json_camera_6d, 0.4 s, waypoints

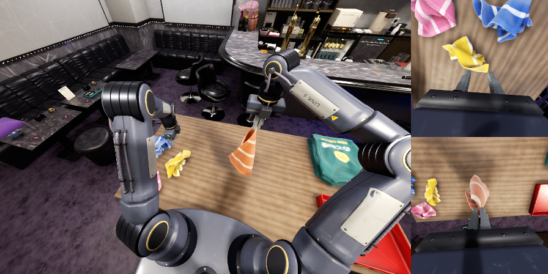R 197 -42 528, 0 64 77, 97 19 -16, 3. L -182 20 804, 0 65 76, 6 -76 65, 40. Base. Camera 820, 0 -65 -76
{"right": {"position": [0.197, -0.042, 0.528], "rotation": [0.244, -0.742, 0.624, 0.970, 0.186, -0.158], "gripper": 0.003}, "left": {"position": [-0.182, 0.020, 0.804], "rotation": [-0.998, -0.043, 0.042, 0.060, -0.760, 0.647], "gripper": 0.040}, "base": [0.000, 0.000, 0.000]}

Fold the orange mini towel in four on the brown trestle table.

{"right": {"position": [0.197, -0.042, 0.528], "rotation": [0.244, -0.742, 0.624, 0.970, 0.185, -0.158], "gripper": 0.006}, "left": {"position": [-0.182, 0.020, 0.804], "rotation": [-0.998, -0.043, 0.042, 0.060, -0.760, 0.647], "gripper": 0.040}, "base": [0.000, 0.000, 0.000]}
